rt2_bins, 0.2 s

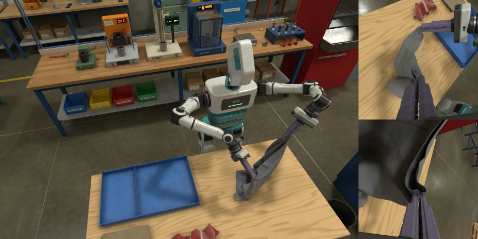R 614 -92 283, 63 38 -68, 70 10 71, 3. L 508 138 421, 6 -56 -83, -54 -72 44, 4. Base. Camera 1160 -601 1386, -70 14 -70, 24 97 -4

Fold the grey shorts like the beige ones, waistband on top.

0 126 140 111 134 128 126 244 140 144 119 127 129 127 246 128 128 128
